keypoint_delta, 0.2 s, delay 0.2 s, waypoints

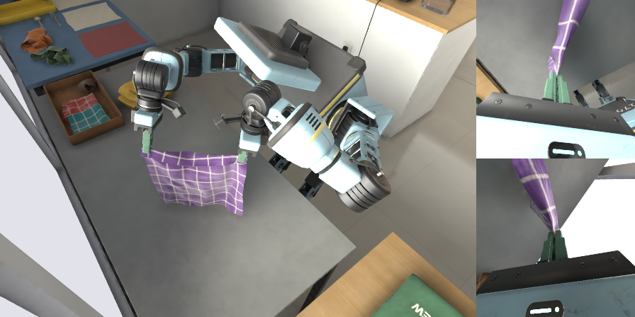R -258 657 600, -19 91 -36, -4 -38 -93, 2. L 11 655 566, -20 98 3, 9 -1 100, 2. Base. Camera 954, 0 76 65, 100 0 0

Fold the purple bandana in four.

R500500500501501504500497496 L500499501500500504499500495 B500500500
